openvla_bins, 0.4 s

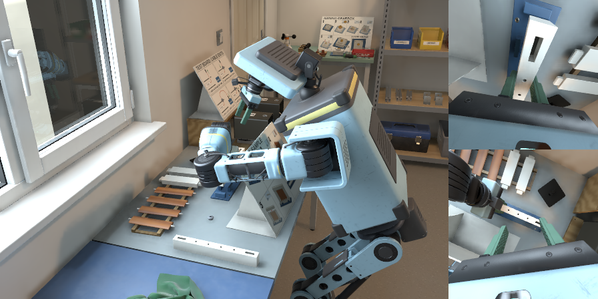R 71 -135 1806, -38 84 39, -27 -50 82, 66. L 13 87 1807, 12 77 63, -94 -11 32, 28. Base. Camera 914, -3 -91 -42

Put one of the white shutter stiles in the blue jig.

128 128 128 128 128 128 153 129 133 130 124 127 130 37 128 128 128
